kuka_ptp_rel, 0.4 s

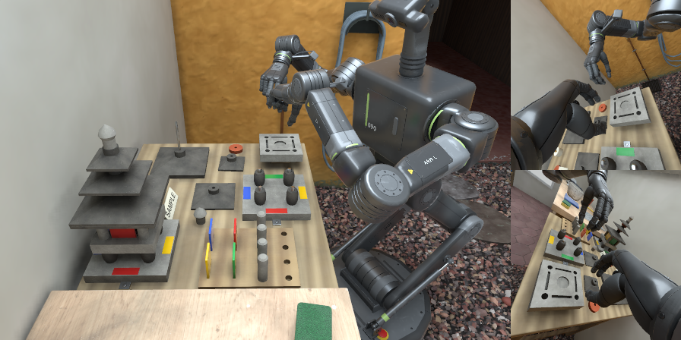R joints 147 125 -103 141 113 -76 -15, 270 -322 168, 24 22 -95, 72 62 32, 36, tips 15 21 125, 24 73 125, 6 72 125, -10 40 66, -22 39 60. L joints 90 12 -63 109 94 -61 -1, 326 -158 212, -4 -30 -95, 12 94 -31, 44, tips 15 -17 124, 24 -76 125, 7 -76 125, -10 -40 66, -22 -39 60. Torso joints 215. Base. Camera 857 695 700, -37 -74 -56, -89 45 0

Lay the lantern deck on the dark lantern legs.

R: PTP_REL {A1 0.46, A2 7.00, A3 -8.85, A4 -4.35, A5 5.72, A6 -2.36, A7 -20.20}
R: GRIP(36.5)
L: PTP_REL {A1 -11.25, A2 -4.66, A3 -3.15, A4 -5.76, A5 2.94, A6 3.88, A7 -19.63}
L: GRIP(43.1)
